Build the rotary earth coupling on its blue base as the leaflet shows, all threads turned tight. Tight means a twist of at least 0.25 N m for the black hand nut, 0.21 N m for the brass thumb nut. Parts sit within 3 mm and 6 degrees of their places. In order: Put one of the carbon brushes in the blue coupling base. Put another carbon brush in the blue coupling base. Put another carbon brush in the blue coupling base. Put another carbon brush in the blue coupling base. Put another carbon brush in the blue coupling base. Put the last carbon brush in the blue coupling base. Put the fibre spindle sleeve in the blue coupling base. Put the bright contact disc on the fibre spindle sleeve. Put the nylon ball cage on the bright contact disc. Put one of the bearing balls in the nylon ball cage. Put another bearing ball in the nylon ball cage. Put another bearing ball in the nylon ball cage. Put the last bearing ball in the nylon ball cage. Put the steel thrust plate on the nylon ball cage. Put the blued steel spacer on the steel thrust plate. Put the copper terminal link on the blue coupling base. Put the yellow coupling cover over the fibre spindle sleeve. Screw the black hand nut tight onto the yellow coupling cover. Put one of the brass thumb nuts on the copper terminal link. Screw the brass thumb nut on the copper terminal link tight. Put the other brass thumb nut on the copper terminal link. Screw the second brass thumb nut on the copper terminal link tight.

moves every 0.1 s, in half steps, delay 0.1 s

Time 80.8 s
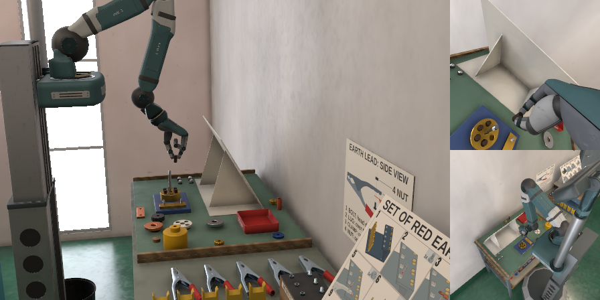C515 R457627707496600503599503517001t515535624i516557626m506545563e453485702

R476590490502502492500
R489576493
R497562497
R498552500
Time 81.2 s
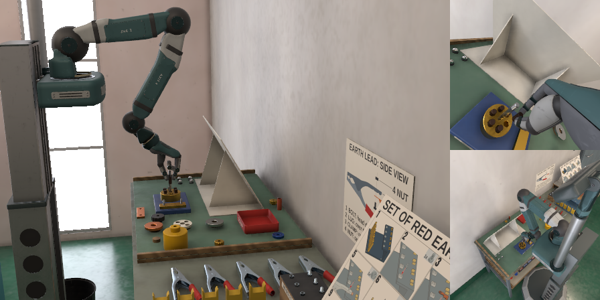C515 R453645706501600504599499515001t515535624i516557626m506545563e462512703

R500532500500500498500
hold
hold
hold
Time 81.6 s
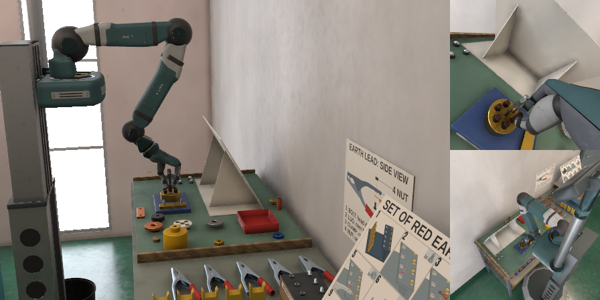C515 R453651706502600504599498515001t515535624i516557626m506545563e464520704

hold
R502504500t500508498i501491497m500500499
R502508500502502500500
R500510500
R500510500
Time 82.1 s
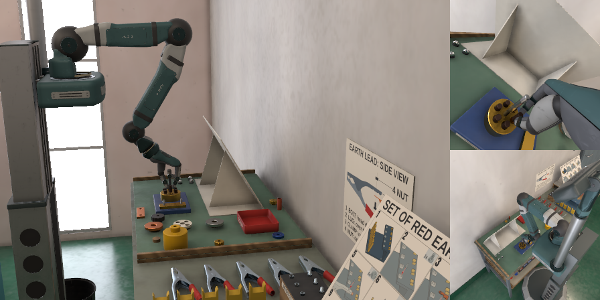C515 R453652706502600505599498515001t515535624i516557626m506545563e464521704

R500510500
R500510500
R500506500
hold
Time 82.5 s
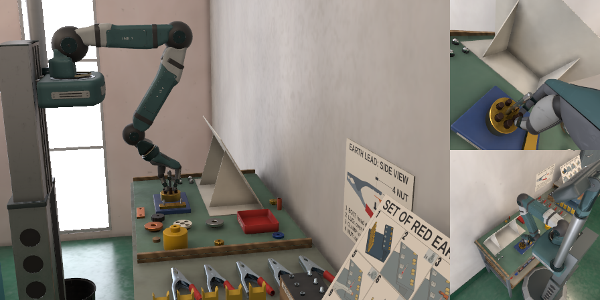C515 R453654706501600505599498514001t515535624i516557626m506545562e464523704

hold
Rt501504499i501496499
Rt500501500i500499500
Rt500498500i500502500
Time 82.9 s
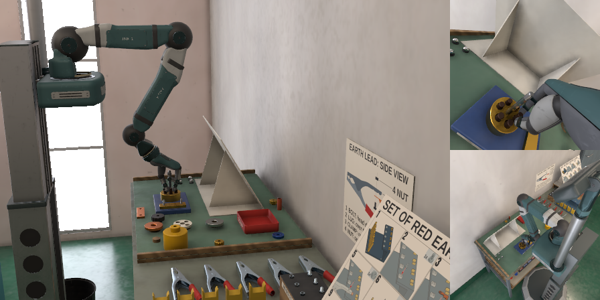C515 R453654706502600505599498514002t515535624i516557626m506545562e464524704

Rt500496500i500504500
Rt500496500
Ri499504500m500500501
Rt501500500m500500502
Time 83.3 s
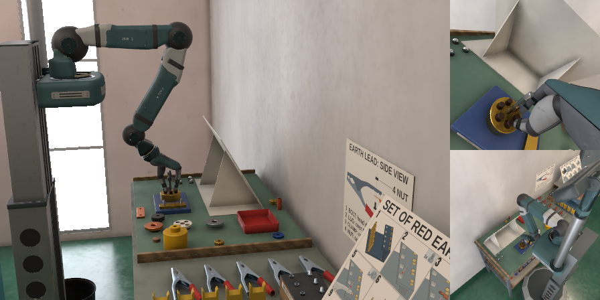C515 R453654706502600505599498514007t514531625i516561626m506545562e464524704

Ri499501499m500498507
Rm500497506
Rm500499507
Rm500501504
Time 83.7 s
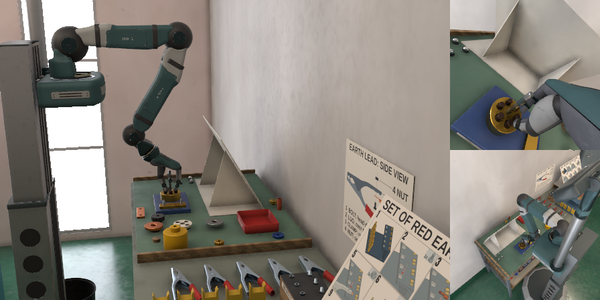C515 R453654706502600505599498514006t515531625i515562625m506543569e464524704

Rm500501504
hold
Rm500500502
R500482500
R500450500m500500501
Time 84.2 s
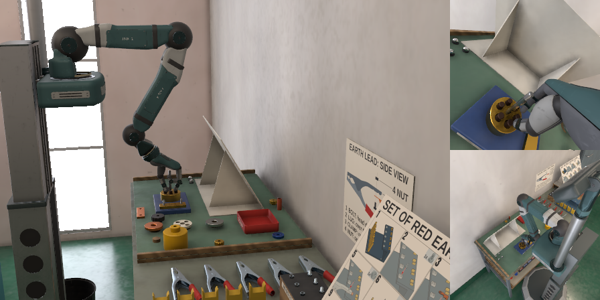C515 R453654706501600505599498514007t515531625i515562625m506544573e464524704

R508422494500502502500
R522406485499508506500
R536400478500514508500t500495500i500505500
R543398475502516509500
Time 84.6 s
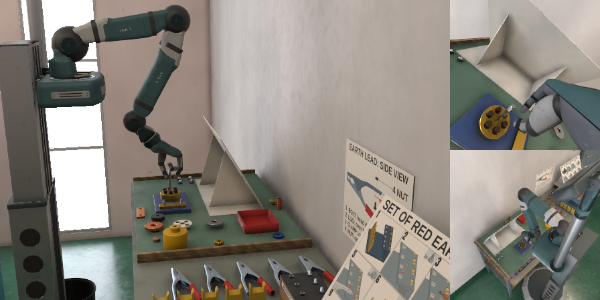C515 R455640705500600505599499512007t515531625i515562625m506543574e462507701

R547400474502514509500i500504500
R551400475500514508500
R555402476502514509500
R559404477502514509500
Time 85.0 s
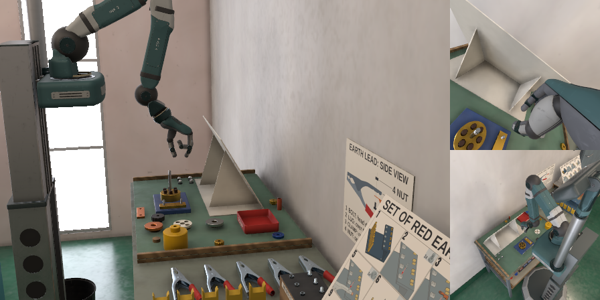C515 R464619700495600506600505501014t515527625i515567625m506544574e449477693

R563406478502514509500
R567410479502512507500
R575416479503512505500
R583424481503512505500
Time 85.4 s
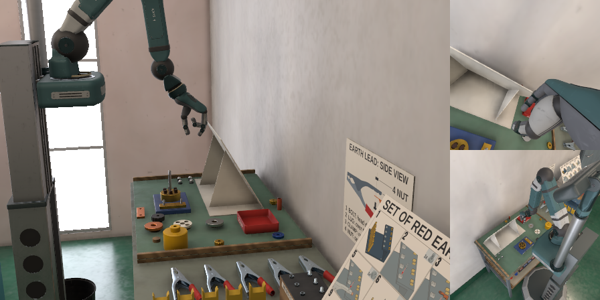C515 R477599695490599509599511492014t515527625i515567625m506544574e431459688

R591436483505514505500
R599450483505514503500
R605474484504512499500
R608502487505512497500
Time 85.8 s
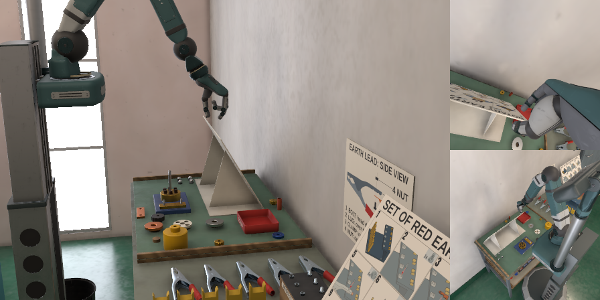C515 R495585692488598513597514482014t515527625i515567625m506544574e426455686

R603530490505512497500
R596554492505510495500
R586572494503508495500
R575584496503506495500
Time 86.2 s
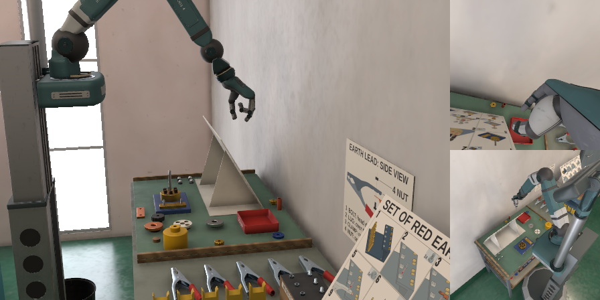C515 R517590690490598518596514475014t515527625i515567625m506544574e439465685

R565592495504506493500
R557598495504506493500
R553602494503506495500
R547606495503504495500
